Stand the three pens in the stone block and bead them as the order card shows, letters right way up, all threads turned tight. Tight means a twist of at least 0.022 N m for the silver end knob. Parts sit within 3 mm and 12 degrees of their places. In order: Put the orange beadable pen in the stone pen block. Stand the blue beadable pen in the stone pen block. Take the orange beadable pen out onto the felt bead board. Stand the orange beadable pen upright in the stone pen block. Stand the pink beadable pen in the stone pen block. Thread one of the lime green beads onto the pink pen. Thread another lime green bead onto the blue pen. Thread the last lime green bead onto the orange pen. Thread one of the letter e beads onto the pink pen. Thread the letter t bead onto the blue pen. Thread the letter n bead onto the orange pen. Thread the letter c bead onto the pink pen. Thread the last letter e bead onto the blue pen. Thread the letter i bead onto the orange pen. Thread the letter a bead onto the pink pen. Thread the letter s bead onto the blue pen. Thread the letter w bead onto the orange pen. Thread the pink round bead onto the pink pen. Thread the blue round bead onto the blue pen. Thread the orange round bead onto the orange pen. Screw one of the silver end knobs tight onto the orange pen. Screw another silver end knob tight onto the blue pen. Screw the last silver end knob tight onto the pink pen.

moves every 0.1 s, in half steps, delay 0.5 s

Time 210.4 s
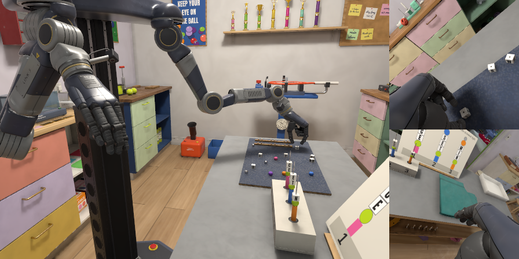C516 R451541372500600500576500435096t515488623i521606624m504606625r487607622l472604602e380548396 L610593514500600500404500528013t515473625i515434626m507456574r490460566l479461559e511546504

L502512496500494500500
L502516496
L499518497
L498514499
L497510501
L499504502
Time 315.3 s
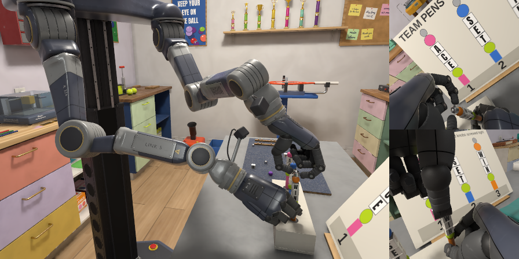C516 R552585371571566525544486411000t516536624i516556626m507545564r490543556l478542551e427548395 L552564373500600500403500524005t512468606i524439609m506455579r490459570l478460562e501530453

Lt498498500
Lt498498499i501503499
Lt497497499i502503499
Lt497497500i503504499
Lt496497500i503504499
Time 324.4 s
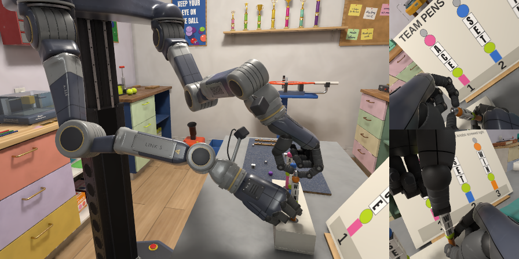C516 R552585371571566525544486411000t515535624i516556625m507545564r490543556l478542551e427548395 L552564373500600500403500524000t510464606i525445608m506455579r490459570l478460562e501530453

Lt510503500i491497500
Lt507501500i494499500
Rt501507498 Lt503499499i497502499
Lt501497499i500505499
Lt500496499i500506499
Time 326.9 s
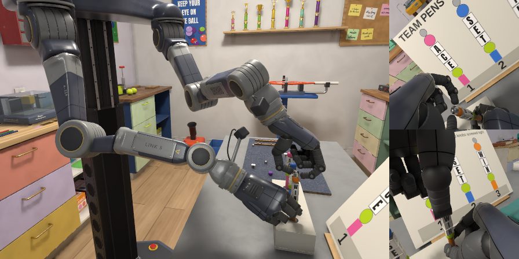C516 R552585371571566525544486411000t516535624i516556625m507545564r490543556l478542551e427548395 L552565373500600500403500524005t512467607i524439609m506455579r490459570l478460562e501530453

hold
Lt498498500i501503499
Lt497498499i502503498
Lt496497499i503504499
Li503504499
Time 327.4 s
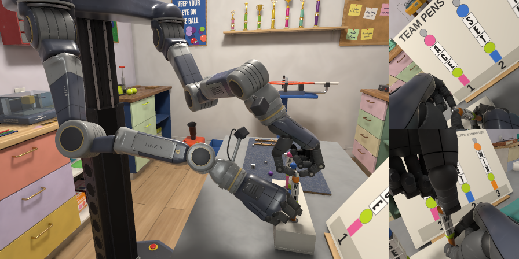C516 R552585371571566525544486411000t516535624i516556625m507545564r490543556l478542551e427548395 L552564373500600500403500524003t519467606i518442608m506455579r490459570l478460562e501530453

Lt497496499i503504499
Lt497495499i502504498
Li502504498
Lt498499500i502502500
Lt497502500i503499500
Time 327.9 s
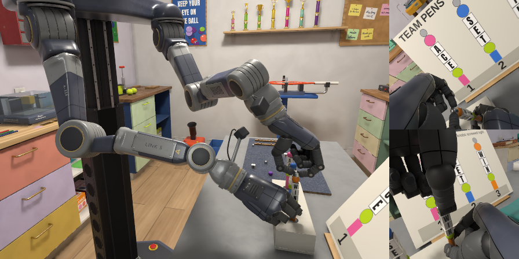C516 R552585371571566525544486411000t516535624i516556625m507545564r490543556l478542551e427548395 L552564372500600500403500524002t514466607i521443609m506455579r490459570l478460562e501530453

Lt497503500i503497500
Lt500502500i501496500
Lt505503500i496495500
Lt509503500i492496500
Lt509502500i491497500
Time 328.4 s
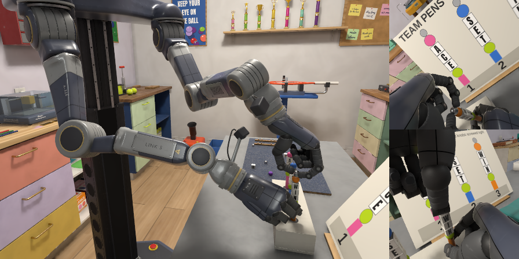C516 R552585371571566525544486411000t516535624i516556625m507545564r490543556l478542551e427548395 L552564373500600500403500524000t509464607i526445608m506455579r490459570l478460562e501530453

Li494500500
Lt503498499i498503499
Lt501497499i501506499
Lt500496499i501506499
Lt499497500
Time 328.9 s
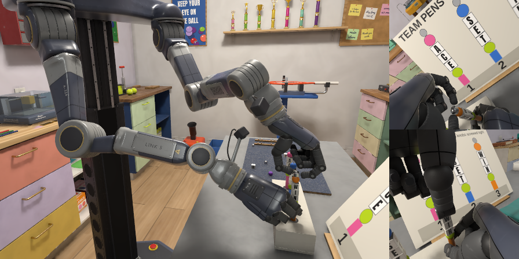C516 R552585371571566525544486411000t516535624i516556625m507545564r490543556l478542551e427548395 L552565373500600500403500524007t515468606i522438608m506455579r490459570l478460562e501530453

Lt498497500
Lt497497499i501503499
Lt497497499i503503499
Lt497497499
Lt497496499i504504499
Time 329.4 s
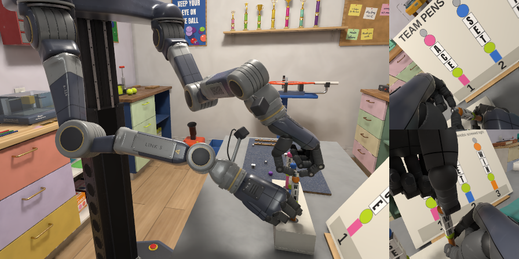C516 R552585371571566525544486411000t516535624i516556625m507545564r490543556l478542551e427548395 L552564373500600500403500524003t519466606i519442608m506455579r490459570l478460562e501530453

Lt497496499i503504499
Lt498496499i502504499
Lt499496499
Lt497501500i502499500
Lt496502500i503497500
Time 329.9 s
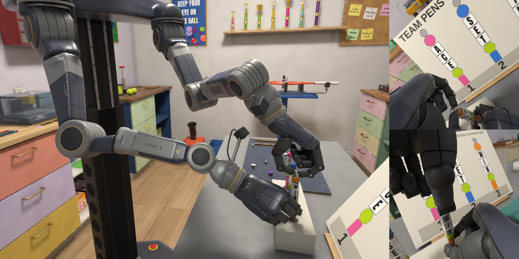C516 R552585371571566525544486411000t516535624i516556625m507545564r490543556l478542551e427548395 L552564372500600500403500524001t514465606i522443608m506455579r490459570l478460562e501530453

Lt498503500i503496500
Lt503503500i499496500
Lt508503500i493496500
Lt510503500i490497500
Lt508501500
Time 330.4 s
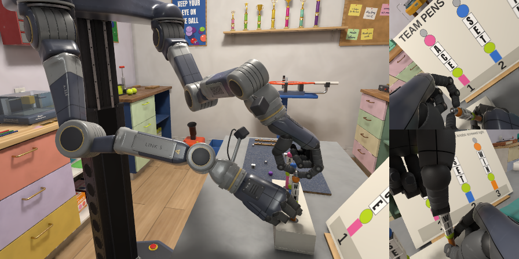C516 R552585371571566525544486411000t516535624i516556625m507545564r490543556l478542551e427548395 L552564373500600500403500524000t509464606i526444608m506455579r490459570l478460562e501530453

Lt504499500i497502500
Lt501497499i500505499
Rt499507498 Lt500496499i501506499
Lt499497500
hold
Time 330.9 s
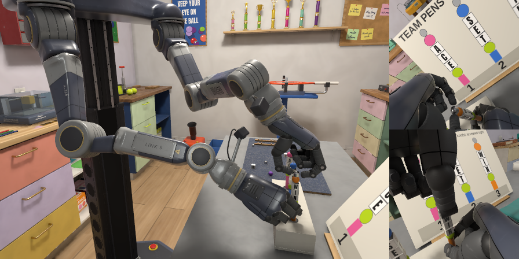C516 R552585371571566525544486411000t516535624i516556625m507545564r490543556l478542551e427548395 L552565373500600500403500524007t517469606i520438608m506455579r490459570l478460562e501530453

Lt498498499i501503499
Lt497497499i502503499
Lt496497499i503503499
Lt496496499i503504499
Lt497496499i503504499
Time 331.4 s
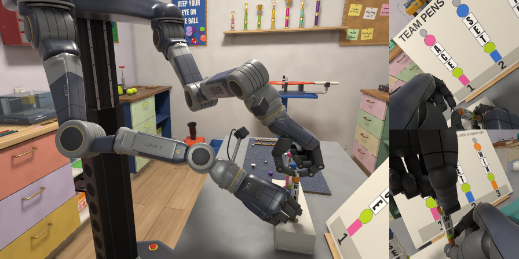C516 R552585371571566525544486411000t515535624i516556625m507545564r490543556l478542551e427548395 L552564373500600500403500524003t518466606i519442608m506455579r490459570l478460562e501530453

Lt497496499i502504499
Lt498496499
Lt498499500i502501500
Lt497502500i503498500
Li503497500
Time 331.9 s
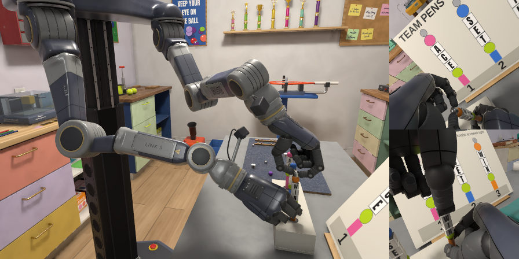C516 R552585371571566525544486411000t515535624i516556625m507545564r490543556l478542551e427548395 L552564372500600500403500524001t513465606i523443609m506455579r490459570l478460562e501530453

Lt500503500i500495500
Lt505503500i495495500
Lt509503500i491496500
Lt510502500i492498500
Lt506500500i495501500
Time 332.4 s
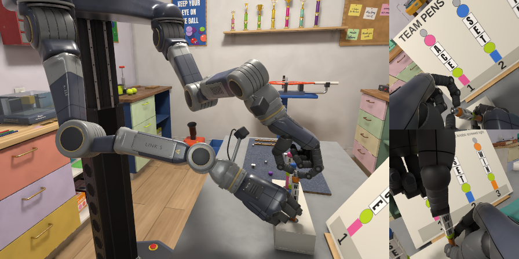C516 R552585371571566525544486411000t515535624i516556625m507545564r490543556l478542551e427548395 L552564373500600500403500524000t508465606i527444608m506455579r490459570l478460562e501530453

Lt502498499i499504499
Lt500496499i500506499
Li501505499
Lt499497500
Lt498498500i501503499
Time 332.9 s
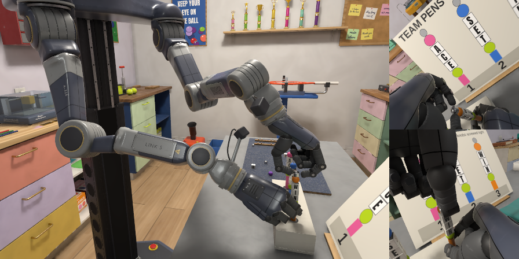C516 R552585371571566525544486411000t515535624i516556625m507545564r490543556l478542551e427548395 L552565373500600500403500524007t518469606i519438609m506455579r490459570l478460562e501530453

Lt497498500i501503499
Lt497497499i503503499
Lt497497499i504504499
Lt496496499
Li502504499
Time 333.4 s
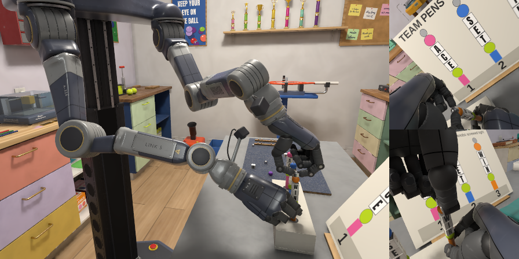C516 R552585371571566525544486411000t515535624i516556625m507545564r490543556l478542551e427548395 L552564373500600500403500524002t518466606i519442608m506455579r490459570l478460562e501530453

Lt498496500i501504499
Lt498499500i502502499
Lt497501500i503499499
Lt496502500i503497500
Lt499502500i501496500
